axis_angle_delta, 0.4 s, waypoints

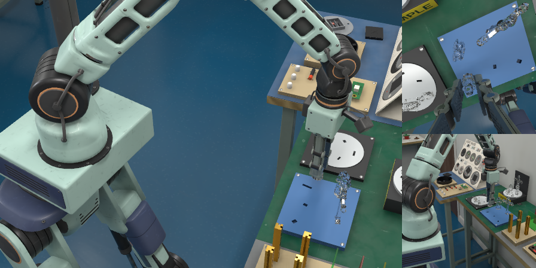R 432 312 87, 0 -1 -100, 6 -100 1, 22. Base. Camera 731 -580 1034, -41 60 -69, 83 55 -2

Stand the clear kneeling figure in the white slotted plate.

position: -0.5 13.3 0.0; rotation: 0.02 0.00 1.00 26.8; gripper: 0.0
